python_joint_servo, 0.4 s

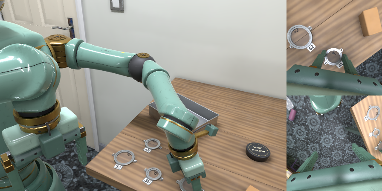R joints 124 19 -95 93 -106 110 -133, 502 -46 171, 0 0 -100, 15 99 0, 110. L joints 100 26 -90 68 -143 106 60, 671 230 20, 17 22 -96, 78 -63 0, 53. Torso joints 208. Camera 828 -180 510, -55 69 -48, 78 62 0
right.servo_j([2.173, 0.328, -1.660, 1.630, -1.856, 1.923, -2.322])
right.gripper.move(0.110)
left.servo_j([1.738, 0.456, -1.574, 1.180, -2.491, 1.846, 1.053])
left.gripper.move(0.053)
torso.move(0.208)

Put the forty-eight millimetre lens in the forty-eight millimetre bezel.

left.servo_j([1.807, 0.462, -1.583, 1.194, -2.472, 1.907, 1.017])
left.gripper.move(0.093)
